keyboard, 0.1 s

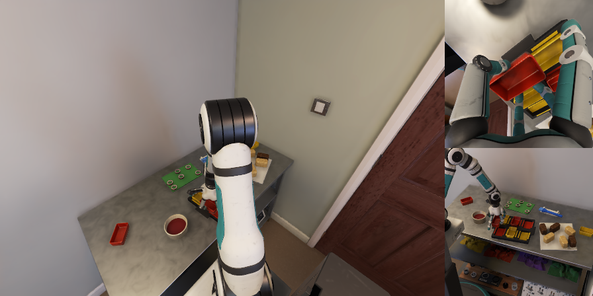R -62 769 531, -10 99 7, 60 0 80, 58, tips 0 -37 147, 97 -31 141, 21 30 147, -21 30 147, -98 -32 141. Base. Camera 866, 0 62 78, 100 0 0

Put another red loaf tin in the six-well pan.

> d12 f8 w1 x15
